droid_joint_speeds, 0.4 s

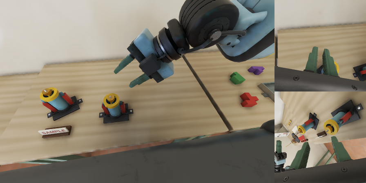R joints 128 43 -84 128 -82 51 114, 399 -10 229, 14 69 -70, -37 -62 -69, 50. L joints 114 95 -70 128 -88 48 11, 477 369 258, 75 -36 -55, -43 -90 0, 13. Torso joints 410. Base. Head -8 54. Camera 184 -11 447, 58 -9 -81, -15 -99 0

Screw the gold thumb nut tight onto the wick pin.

[-0.09, 0.24, 0.10, 0.09, 0.07, -0.15, -0.16, 0.54, 0.00, 0.00, 0.00, 0.00, 0.00, 0.00, 0.00, 0.88, 0.000, 0.000, 0.000, 0.000, 0.00, 0.00]
